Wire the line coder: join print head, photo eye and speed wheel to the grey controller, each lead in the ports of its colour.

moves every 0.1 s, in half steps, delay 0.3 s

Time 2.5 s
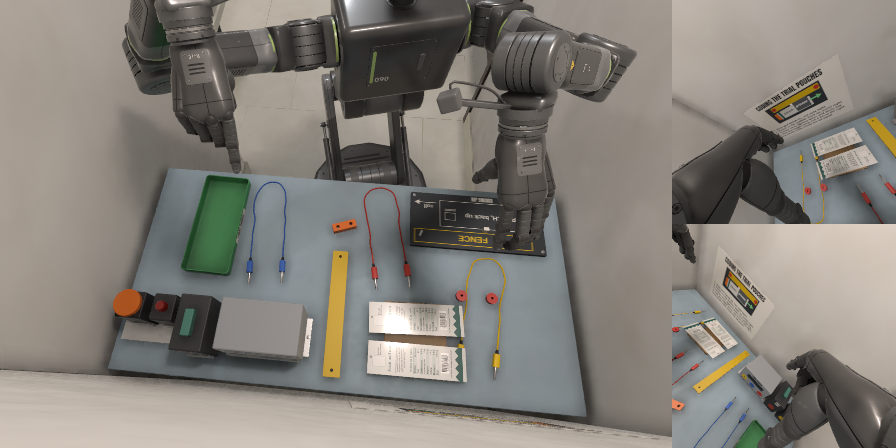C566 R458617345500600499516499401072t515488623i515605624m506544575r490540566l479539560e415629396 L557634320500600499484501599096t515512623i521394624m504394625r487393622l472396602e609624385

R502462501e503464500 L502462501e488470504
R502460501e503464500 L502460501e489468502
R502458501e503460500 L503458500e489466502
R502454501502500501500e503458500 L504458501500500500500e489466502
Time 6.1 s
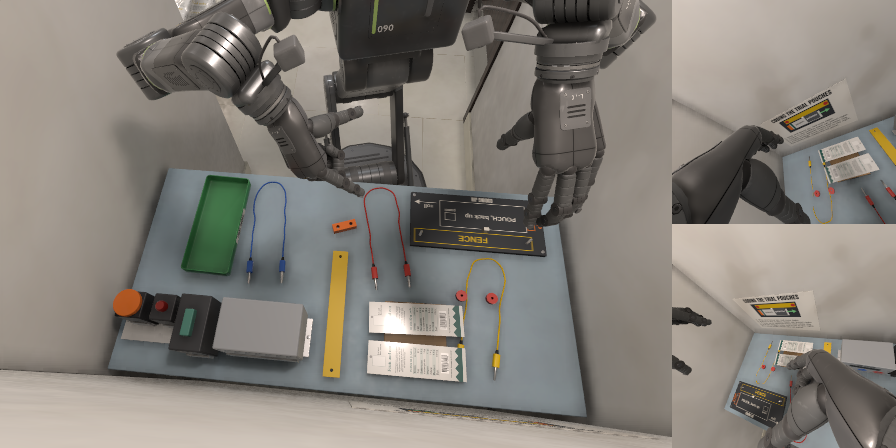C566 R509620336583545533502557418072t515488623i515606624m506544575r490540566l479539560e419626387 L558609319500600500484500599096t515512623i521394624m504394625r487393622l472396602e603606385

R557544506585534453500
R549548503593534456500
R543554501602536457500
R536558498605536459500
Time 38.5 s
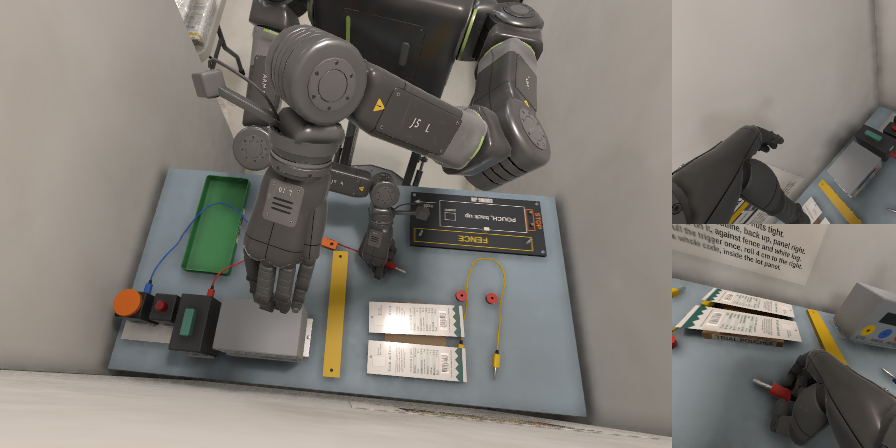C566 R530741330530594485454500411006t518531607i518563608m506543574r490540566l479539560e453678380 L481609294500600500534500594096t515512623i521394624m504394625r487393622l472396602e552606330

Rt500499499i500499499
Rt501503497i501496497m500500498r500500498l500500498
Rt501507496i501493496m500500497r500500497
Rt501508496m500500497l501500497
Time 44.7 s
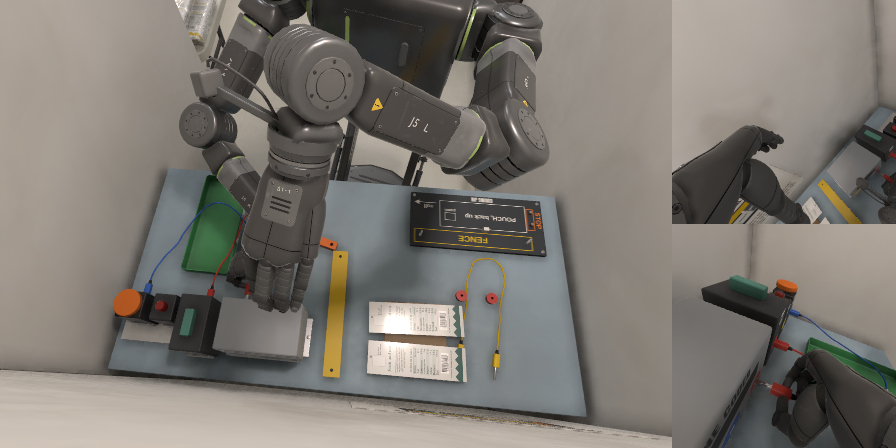C566 R443730313495594466401500515003t518534606i518558608m507545562r490542556l478541551e427671389 L481609294500600500534500594096t515512623i521394624m504394625r487393622l472396602e552606330

R506496482i502476480l500501500
R500496483t504526484l500500499
R500494480t504525484m500500499
R501496478i506475480
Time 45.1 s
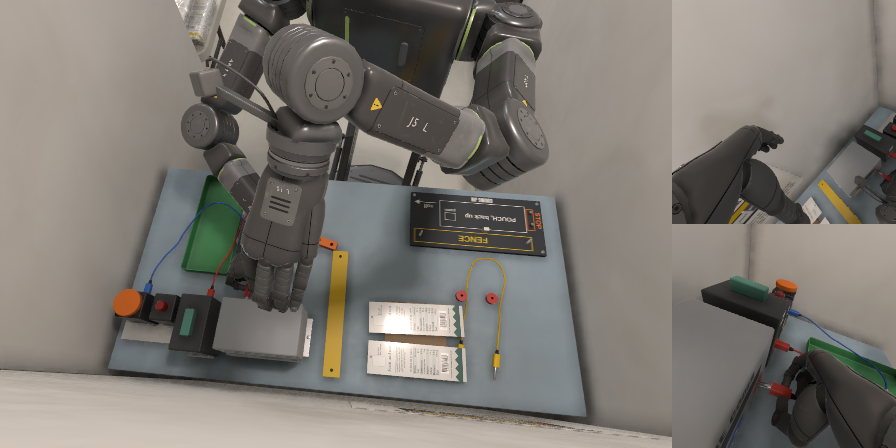C566 R443730311494594467402500517002t518534606i519558608m507545564r490542556l478542552e429671387 L480609294500600500534500594096t515512623i521394624m504394625r487393622l472396602e552606330

R500496476
R503494472
R503494472
R502494480
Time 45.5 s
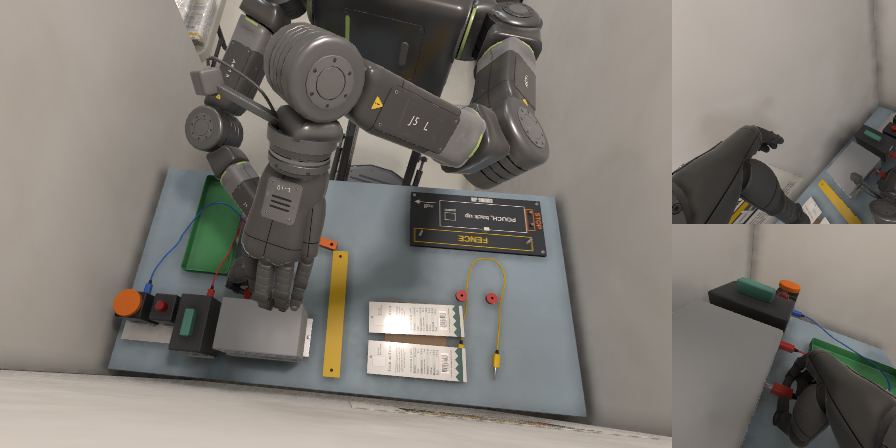C566 R443730309494594467402500518002t516535606i518559608m507545563r490542556l478542551e432670385 L480609295500600499534500594096t515512623i521394624m504394625r487393622l472396602e552606331

R505494486
hold
hold
hold
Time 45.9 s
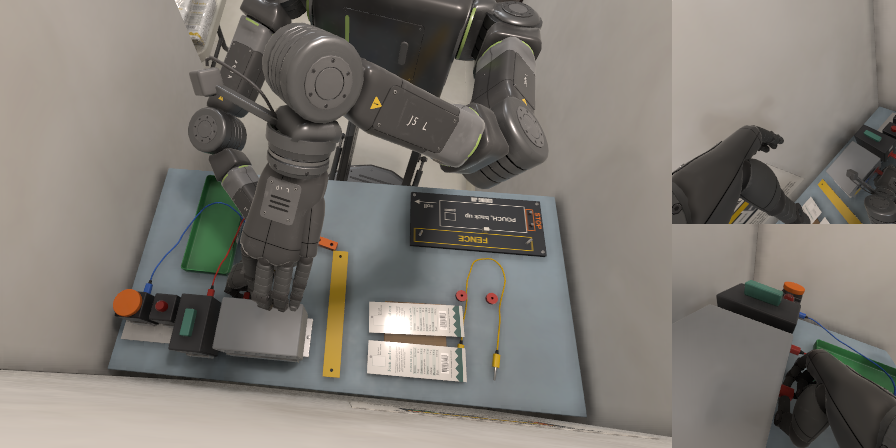C566 R442730306494594467402500518002t516535605i518559608m507545563r490542556l478542551e433670384 L480609295500600500534500594096t515512623i521394624m504394625r487393622l472396602e552606331

hold
Li499500500m500507500r500502500
Li497500500m500533494r500520501l501508504
Li495500500m501555473r501552487l503537506
Li495500500m502551457r502562457l507561486
Lm502527461r502541447l506553460
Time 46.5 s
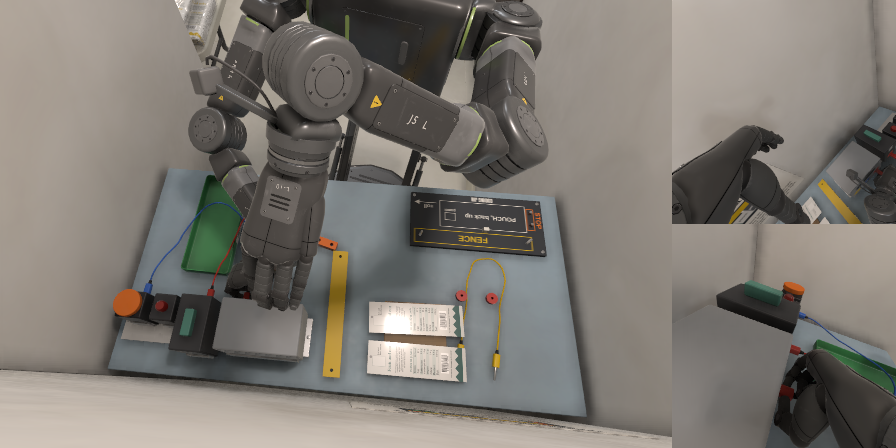C566 R442730306494594467402500518002t516535605i518559608m507545563r490542556l478542551e433670384 L480609295500600499534500594096t515512623i521394624m504399625r488395622l472396602e552606330

Lm501508478r502514461l505526456
Lm500503492r501501487l501504474
Lm500501495r500500498l500500492
Lr500500498l500500498
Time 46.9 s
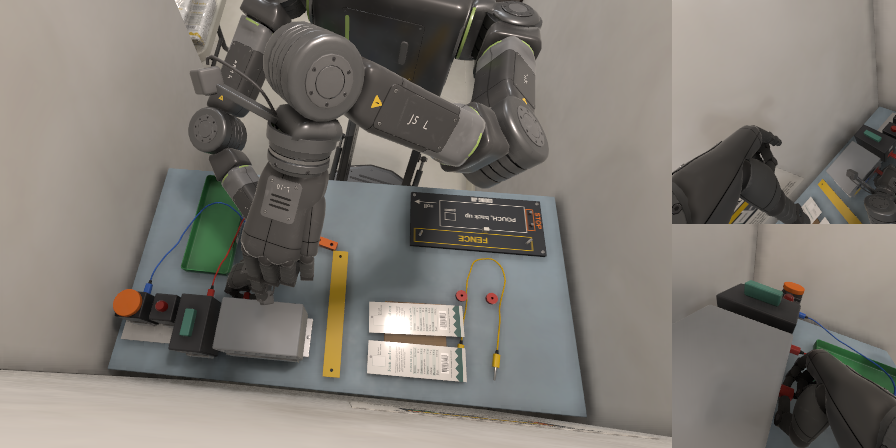C566 R442730306494594467402500518002t516535605i518559608m507545563r490542556l478542551e433670384 L480609295500600499534500594072t515512623i515395624m506456582r489460575l479461579e552606330

Ll500500498
Re510504497 Lr500500498
Re518522506 Ll500500498
Re526538511 Lr500500499l500500498
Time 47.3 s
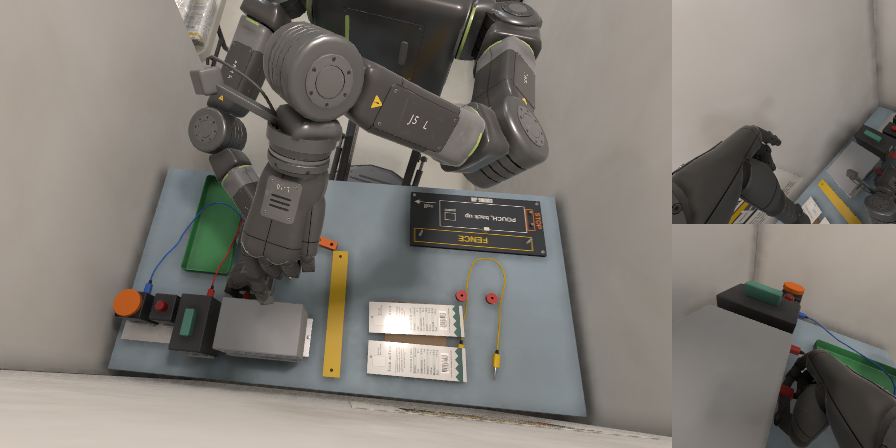C566 R442730306494594467402500518002t516535605i518559608m507545563r490542556l478542551e433670384 L480609295500600499534500594072t515512623i515395624m506457575r490460568l479461563e552606330

Re531542515
Re535540513
Re538538512
Re542536510
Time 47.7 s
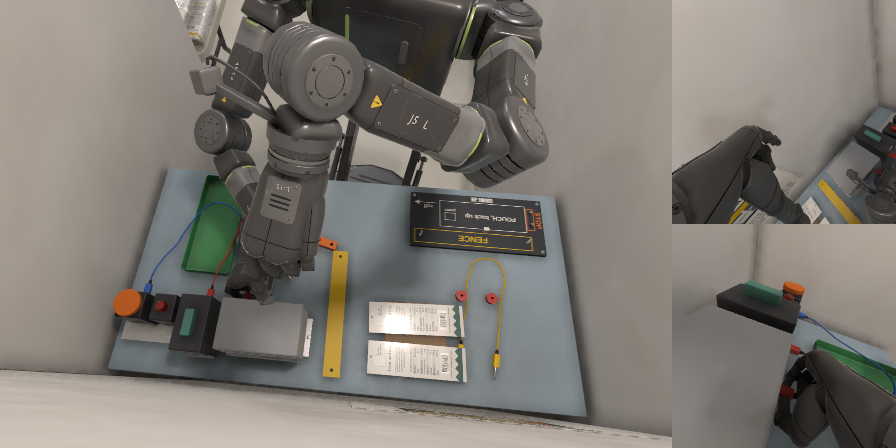C566 R442730306494594467402500518001t516535605i518559608m507545563r490542556l478542551e437677387 L480609295500600499534500594072t515512623i515395624m506457575r490460566l478461561e552606330

Re545534510
Re547530509
Re551528507
Re554524507
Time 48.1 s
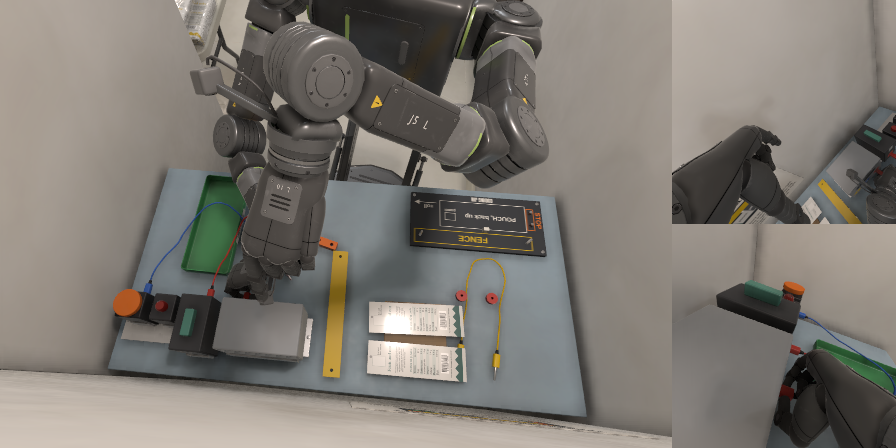C566 R442730306494594467402500518001t516535605i518559608m507545563r490542556l478542551e444686391 L480609295500600500534500594072t515512623i515395624m506457575r490460566l478461560e552606330

R505496489t503514492i503484491e545520505 L507504497t500495502i500510502
R503496495t500501499i500498499e524512505 L518514496t500490501i500516500e525502493
R504496501t500499500i500501500 L532528493t500489501i500516497e549504486
R503498502500500500500t500498500i499501500 L545538492t500489500i500512490e564512482
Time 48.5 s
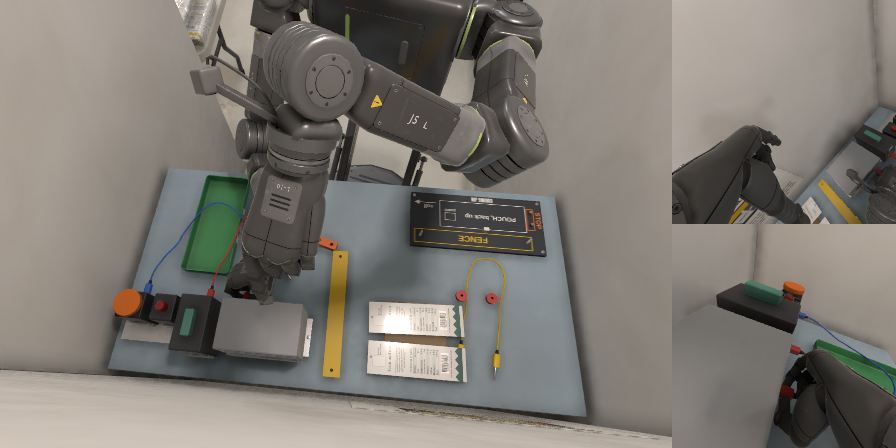C566 R442730306494594467402500518001t516535605i518559608m507545563r490542556l478542551e454692394 L480609295500600499534500594071t515512623i515395624m506457575r490460566l478461560e553607330

R504498505t500497501i500501500 L556552493500496503500t500490495i501511483e571530479
Rt500497500i500501500 L562558495500488503500t500489489i501510487
R502488504t500494500i499506499m500499504r500498502l500499501 L564560496498482503500t500488483i501510493
R499470504499500502500t501496500i499506498m500499506r500498506l501498505 L564560496498480503500t500490487i501510499
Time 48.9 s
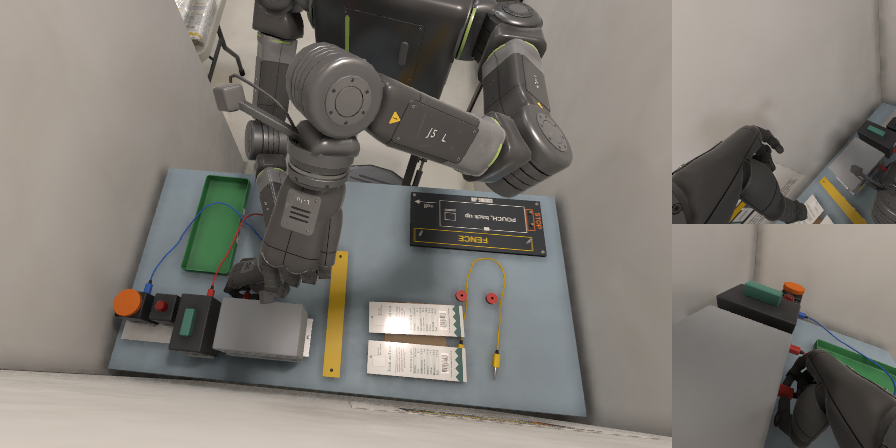C566 R442730306494594466402500518004t515534605i518561609m507545563r490542556l478542551e454693395 L488616293500600499533501594047t515498624i515416618m506457575r490460566l478461560e565610326

R497454510496502502500m500500506l500499504 L564560496498478503500t501489492i501505499
R495450521493506503500t502499501i500501500m500500506l501499503 L563560494497474505500t501490498i500505500
R493456541492508501500i500499501m500500505r500500502l500500502 L563562494497472505500t501496499
R490464566489508502500m500499504r500500502 L562562495498472506500t500499499i500503500
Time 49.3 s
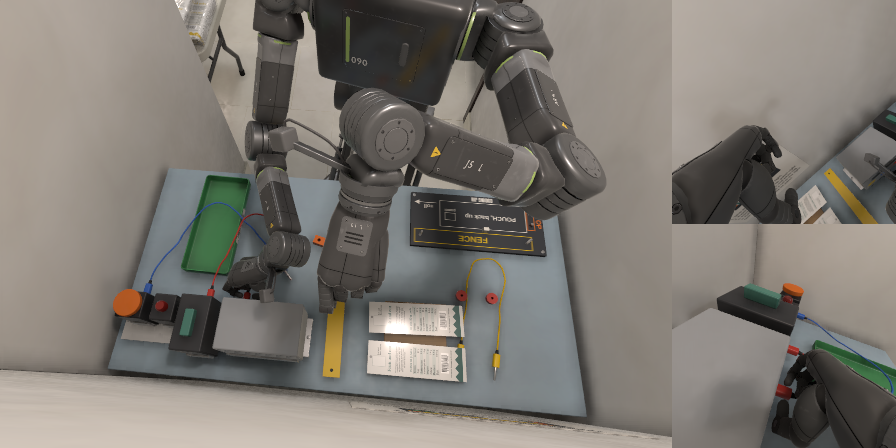C566 R443726307494594466402500518012t516528606i517567607m507544567r490540560l478540554e453693395 L501630291497600498521503598025t516484608i517430608m506457575r490460566l478461560e579620324

R483472586488510504500i500499500r500500502l500500502e470530567 L562562495498470506500t500500499e556536508
R476480599487512505500r500500502e465530581 L562560495497468505500t500497500
R471488602485510504500m500500501r500500502l501500502e477534591 L561560494495466507500t501496500
R467494604485510504500r500500502e505542604 L561562494497466508500t500499500i500502499l500500499
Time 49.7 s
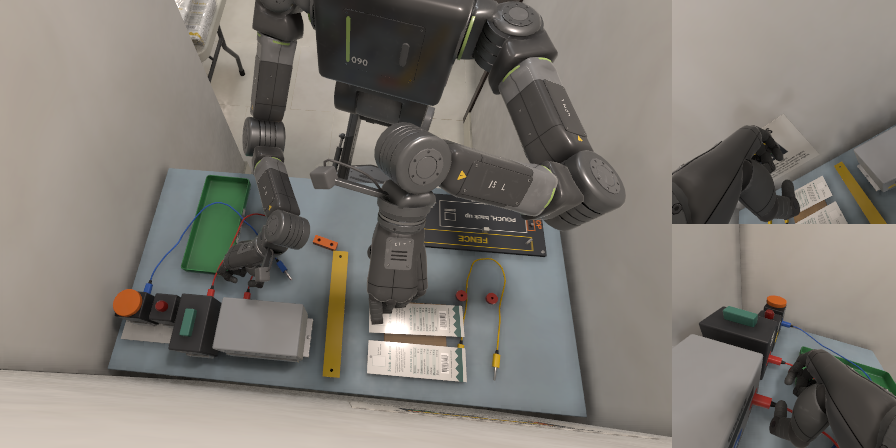C566 R441717317490591460403500523013t517527607i517567608m507544573r490540563l478540556e449698405 L515644289493600495500505600017t517477606i517433608m506457575r490460566l478461560e592630325

R466496603487512505500e530542610 L562562495497466508500t500494498i501508497m500500498r500499498l501499498
R465498605487512505500l500500501e535532613 L563560494495464507500t500500501i500501500m500499500r500499500l500500499
R463498604488510504500e536522614 L563560494495464507500t501494499i501504499m500500498r500500499l500500499
R463498601489508505500e536514612 L562562495498464506500t500501501i499496502m500500501r500500501l500500501
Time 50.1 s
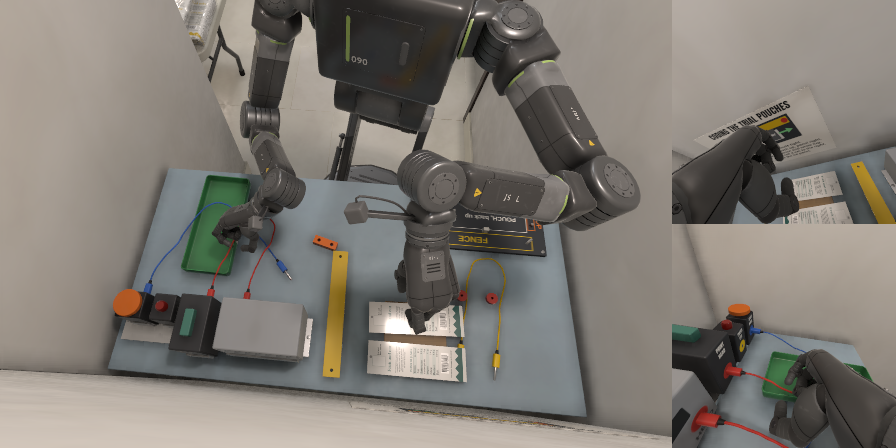C566 R435715339484586451405500531013t517527607i517567608m507543574r490540566l479540558e449706427 L528658287490599490475507596014t517474606i517434607m506457575r490460566l478461560e603638328

R469496588492508504500e535506596 L560562496498464506500
R476498569e518498572 L561562494495464507500r500500501
R485498541 L562562492495464507500
R493500517 L562564492495464507500
